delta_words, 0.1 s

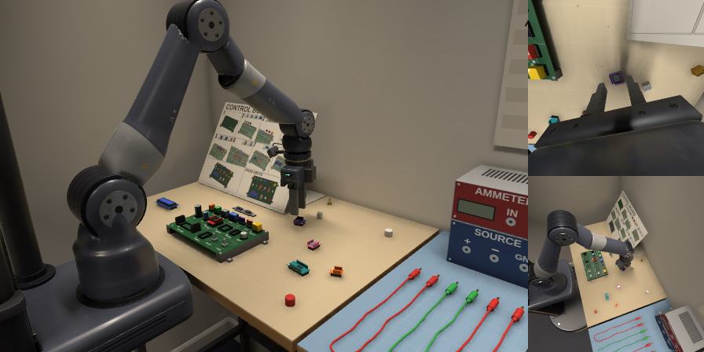R 71 416 971, -1 100 0, 46 0 89, 38. Base. Camera 1315, -1 32 95, 100 4 0

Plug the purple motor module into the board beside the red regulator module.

R right 2 down 10 tipaway 0 B500500500
